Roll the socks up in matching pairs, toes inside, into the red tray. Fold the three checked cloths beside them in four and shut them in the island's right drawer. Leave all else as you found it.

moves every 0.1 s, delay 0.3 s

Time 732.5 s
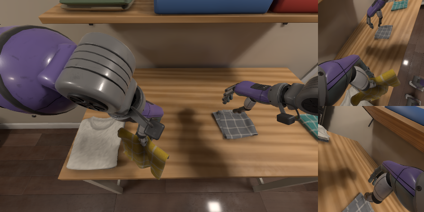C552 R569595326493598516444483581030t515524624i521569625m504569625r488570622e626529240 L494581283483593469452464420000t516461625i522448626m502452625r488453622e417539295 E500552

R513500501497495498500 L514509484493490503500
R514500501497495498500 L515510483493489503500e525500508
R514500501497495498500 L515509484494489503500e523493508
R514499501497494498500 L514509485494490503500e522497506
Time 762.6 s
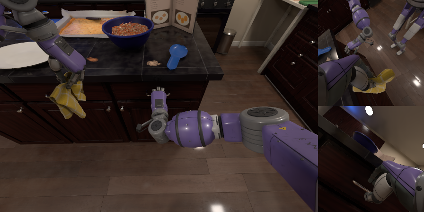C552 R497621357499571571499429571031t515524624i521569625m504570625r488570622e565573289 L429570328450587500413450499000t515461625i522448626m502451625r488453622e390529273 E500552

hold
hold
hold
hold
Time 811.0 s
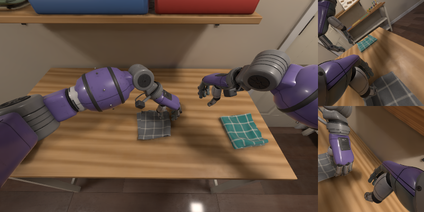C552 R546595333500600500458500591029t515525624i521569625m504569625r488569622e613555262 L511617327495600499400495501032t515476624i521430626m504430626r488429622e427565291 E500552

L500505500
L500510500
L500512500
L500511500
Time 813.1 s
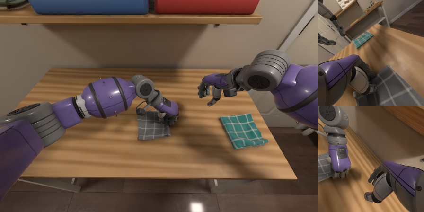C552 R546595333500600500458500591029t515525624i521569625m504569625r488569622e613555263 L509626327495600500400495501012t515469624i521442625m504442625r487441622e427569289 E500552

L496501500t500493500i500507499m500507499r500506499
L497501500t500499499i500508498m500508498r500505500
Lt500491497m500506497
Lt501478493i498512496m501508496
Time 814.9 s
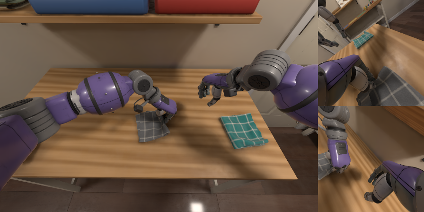C552 R546594333500600500458500591029t515525624i521569625m504569625r488569621e613555262 L506620327489599500401489501000t514464625i520450625m503450626r487453622e425564291 E500552

L495484500500500506500
L495484500500500506500
L495484500500500506500
L493485500500500506500
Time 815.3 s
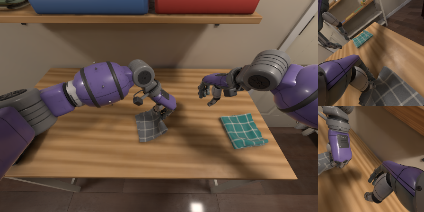C552 R546594333500600500458500591029t515525624i521569625m504569625r488569622e613555262 L503613327481598500402481501000t514464625i520450625m503450626r487453622e425559293 E500552

L492485500500500505500
L491486499500500505500
L491486499500500505500
L491486499500500505500
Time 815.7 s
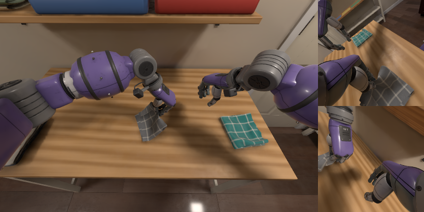C552 R546594333500600500458500591029t515525624i521569625m504569625r488569622e613555262 L500607327472596500404472501000t514464625i520450625m503450626r487453622e425554295 E500552

L492486500500500505500e499486504
L491486500499500505500
L491486500499500505500
L491486499500500505500
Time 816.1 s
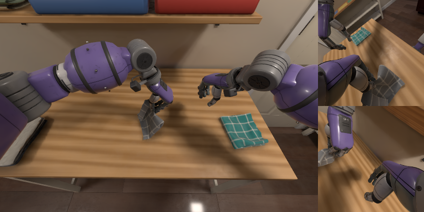C552 R546594333500600500458500591029t515525624i521569625m504569625r488569622e613555262 L496601326466594501406466501000t514464625i520450625m503450626r487453622e425550296 E500552

L491486499500500505500
L490485500500500505500
L488485500500500504500
L487484499500500504500
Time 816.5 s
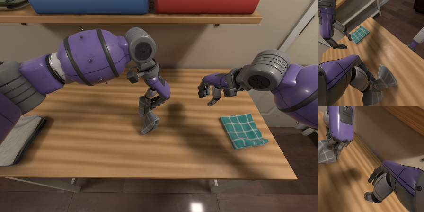C552 R546594333500600500458500591029t515525624i521569625m504569625r488569622e613555262 L492595326460591500409460501000t514464625i520450625m503450626r487453622e424545297 E500552

L487484499500500504500
L487484499500500504500
L487485500500500504500
L492491500500500503500
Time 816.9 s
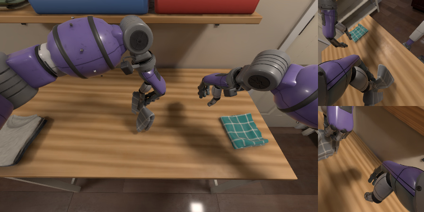C552 R546594333500600500458500591029t515525624i521569625m504569625r488569622e613555262 L487588326454589500411454501000t514464625i520450625m503450626r487453622e422541297 E500552

hold
hold
hold
hold
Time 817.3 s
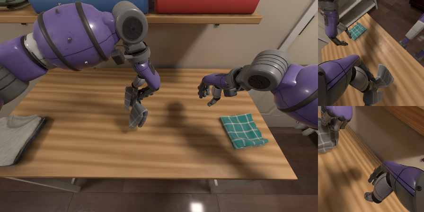C552 R546594333500600500458500591029t515525624i521569625m504569625r488569622e613555262 L483583326450587501413450501000t514464625i520450625m503450626r487453622e421539297 E500552

hold
hold
hold
hold
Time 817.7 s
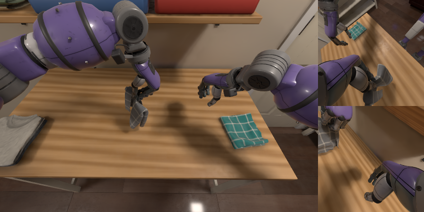C552 R546594333500600500458500591029t515525624i521569625m504569625r488569622e613555262 L483583326450587501413450501000t514464625i520450625m503450626r487453622e421539297 E500552

hold
hold
hold
hold
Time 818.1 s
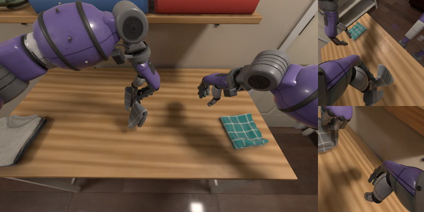C552 R546594333500600500458500591029t515525624i521569625m504569625r488569622e613555262 L483583326450587501413450501000t514464625i520450625m503450626r487453622e421539297 E500552

hold
hold
hold
hold
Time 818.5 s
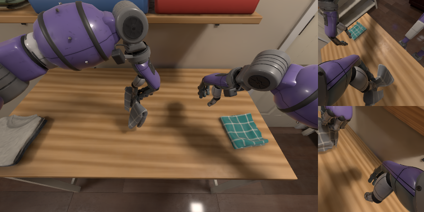C552 R546594333500600500458500591029t515525624i521569625m504569625r488569622e613555262 L483583326450587501413450501000t514464625i520450625m503450626r487453622e421539297 E500552

hold
hold
hold
hold
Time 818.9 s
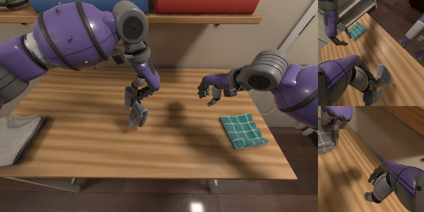C552 R546594333500600500458500591029t515525624i521569625m504569625r488569622e613555262 L483583326450587501413450501000t514464625i520450625m503450626r487453622e421539297 E500552

hold
hold
L503501492499494501500
L506502485499487502500
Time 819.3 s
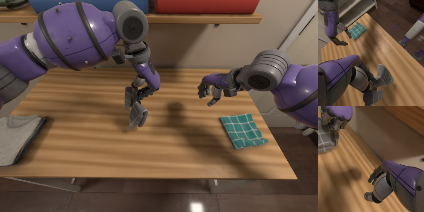C552 R546594333500600500458500591029t515525624i521569625m504569625r488569622e613555262 L483583326450587501413450501000t514464625i520450625m503450626r487453622e421539297 E500552

L507502482499485502500
L507502483499484502500
L507502483499484502500
L507502483499485502500e501498501
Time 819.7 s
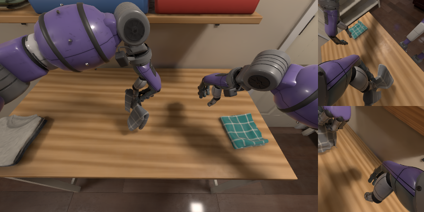C552 R546594333500600500458500591029t515525624i521569625m504569625r488569622e613555262 L484584322449586494415449491000t514464625i520450625m503450626r487453622e421539297 E500552

L507502482499485502500
L506501483499485502500
L506502482499484502500
L506502482499484502500
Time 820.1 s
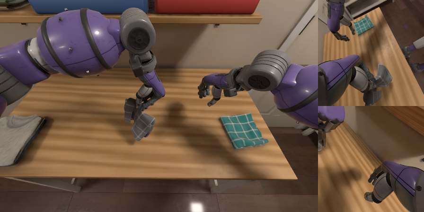C552 R546594333500600500458500591029t515525624i521569625m504569625r488569622e613555262 L487584314449584481420446473000t514464625i520450625m503450626r487453622e422539297 E500552

L506502483499485502500
L506501483499485502500
L506502483499485502500
L507502482499485502500
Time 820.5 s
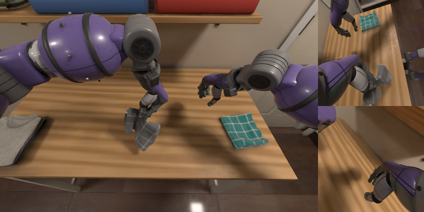C552 R546594333500600500458500591029t515525624i521569625m504569625r488569622e613555262 L490585306452582469430443457000t514464625i520450625m503450626r487453622e423540298 E500552

L508504481499486501500
L508505480498486501500
L508506480498487501500
L509506479498487501500
